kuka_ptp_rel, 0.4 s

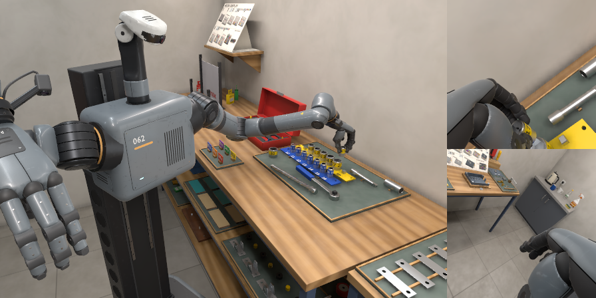R joints 121 124 -87 105 -76 85 -172, 423 -398 1198, 0 0 -100, 100 0 0, 96, tips 17 -13 122, 29 106 123, 6 107 125, -18 107 121. L joints -16 54 31 109 28 -87 54, 396 667 909, 2 2 -100, -43 -90 -2, 13, tips 16 -33 122, 25 -62 124, 6 -65 124, -13 -41 57. Torso joints 578. Base. Camera 801 -491 1453, -60 68 -42, 75 66 -2

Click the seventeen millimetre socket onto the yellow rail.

R: PTP_REL {A1 -0.03, A2 0.00, A3 -0.05, A4 -0.01, A5 0.00, A6 -0.07, A7 -0.03}
L: PTP_REL {A1 -10.45, A2 -6.56, A3 12.16, A4 3.48, A5 -1.84, A6 -1.24, A7 0.11}
L: GRIP(0.0)
L: SET_ring({ring_x -0.1, ring_y -1.0, ring_z -0.7})
